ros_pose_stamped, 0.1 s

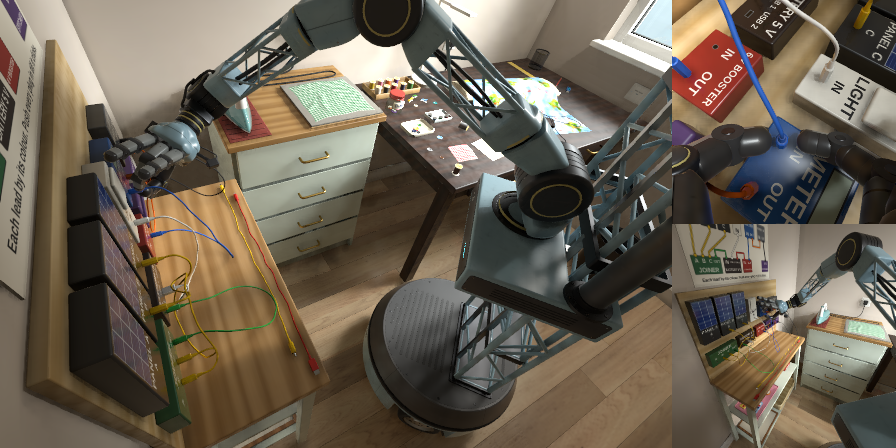R 867 367 1001, 2 94 -35, -40 33 86, 22, tips 0 -23 158, 30 125 157, 0 22 160, -30 125 157. Base. Camera 335 703 1519, 18 -64 -75, -92 -38 10
pose: {position: {x: 0.8675, y: 0.3667, z: 1.0011}, orientation: {x: -0.159, y: 0.805, z: 0.558, w: 0.124}}
gripper: {position: 0.0219}
thumb: {thumb_x: 0.0000, thumb_y: -0.0233, thumb_z: 0.1580}
index: {index_x: 0.0303, index_y: 0.1249, index_z: 0.1568}
middle: {middle_x: 0.0000, middle_y: 0.0219, middle_z: 0.1600}
ring: {ring_x: -0.0303, ring_y: 0.1249, ring_z: 0.1567}
base: {forward: 0.0000, left: 0.0000, turn_left: 0.000}

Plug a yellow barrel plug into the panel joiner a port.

pose: {position: {x: 0.8558, y: 0.3482, z: 1.0038}, orientation: {x: -0.159, y: 0.805, z: 0.558, w: 0.124}}
gripper: {position: 0.0203}
thumb: {thumb_x: 0.0000, thumb_y: -0.0226, thumb_z: 0.1581}
index: {index_x: 0.0303, index_y: 0.1250, index_z: 0.1572}
middle: {middle_x: 0.0000, middle_y: 0.0213, middle_z: 0.1601}
ring: {ring_x: -0.0303, ring_y: 0.1248, ring_z: 0.1568}
